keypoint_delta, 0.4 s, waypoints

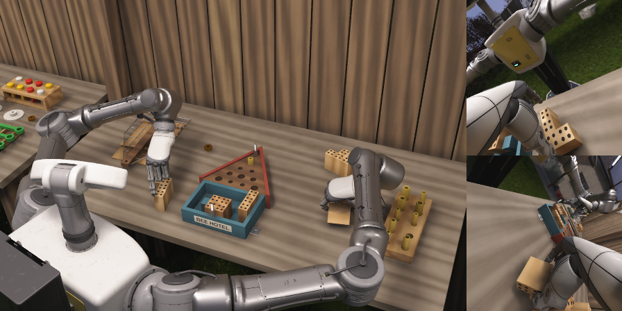R 254 1141 1259, 8 92 37, -98 0 21, 39, tips 12 12 134, 16 87 136, 7 47 80, -11 44 71. L -271 1097 1370, 0 100 0, 17 0 99, 70, tips 9 8 134, 16 -110 135, 7 -47 80, -11 -43 71. Base. Camera 1188, -3 60 80, 100 4 0

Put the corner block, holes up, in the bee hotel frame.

R500500500483500504517500496t503538492i503463491m500500495r500500495 L500500500501500504499500496t500500500i499500500m500500500r499500500 B500500500
